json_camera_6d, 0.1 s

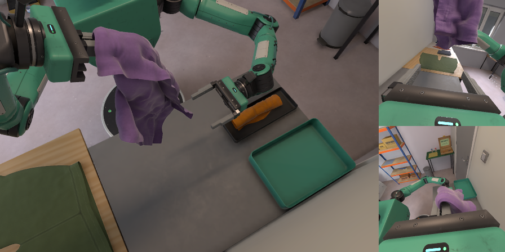R -115 -135 426, 76 -17 62, 48 80 -37, 2. L 47 -48 778, -86 49 -12, -50 -79 37, 106. Base. Camera 1767, -2 -42 -91
{"right": {"position": [-0.115, -0.135, 0.426], "rotation": [0.435, -0.577, -0.691, 0.476, 0.799, -0.368], "gripper": 0.002}, "left": {"position": [0.047, -0.048, 0.778], "rotation": [-0.089, -0.378, -0.921, -0.495, -0.786, 0.371], "gripper": 0.106}, "base": [0.000, 0.000, 0.000]}

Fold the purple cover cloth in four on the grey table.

{"right": {"position": [-0.116, -0.137, 0.426], "rotation": [0.434, -0.580, -0.690, 0.477, 0.797, -0.370], "gripper": 0.000}, "left": {"position": [0.047, -0.047, 0.774], "rotation": [-0.079, -0.394, -0.916, -0.487, -0.786, 0.380], "gripper": 0.106}, "base": [0.000, 0.000, -0.001]}
